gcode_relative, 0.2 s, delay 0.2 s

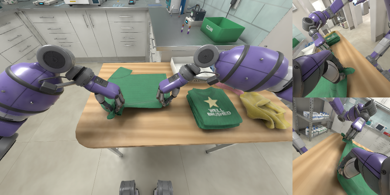R 441 -91 847, -14 0 -99, -4 100 0, 0, tips 16 50 120, 22 55 126, 4 57 126, -12 50 122. L 395 131 871, -14 0 -99, -4 100 1, 2, tips 16 -41 123, 21 -59 125, 4 -59 125, -12 -55 122. Base. Head 0 52. Camera 188 0 1205, 62 0 -78, 0 -100 0

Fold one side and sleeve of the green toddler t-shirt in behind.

T1 G91 G1 X5.7 Y-1.6 Z3.4 A0.0 B2.1 C0.0 S0.0
T2 G91 G1 X10.3 Y0.8 Z8.4 A-0.3 B2.2 C0.0 S0.0
